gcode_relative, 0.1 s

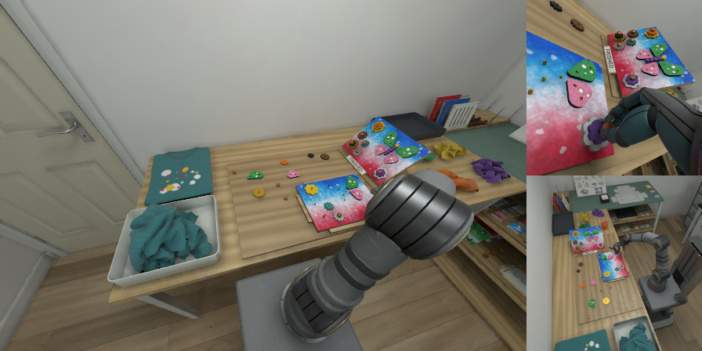R 290 -387 75, 0 0 -100, 75 -66 0, 9, tips 13 28 104, 18 49 105, 4 50 105. Base. Camera 17 138 622, 67 -17 -72, -25 -97 0

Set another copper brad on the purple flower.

G91 G1 X-0.2 Y0.6 Z-0.6 A0.0 B0.0 C0.0 S0.0
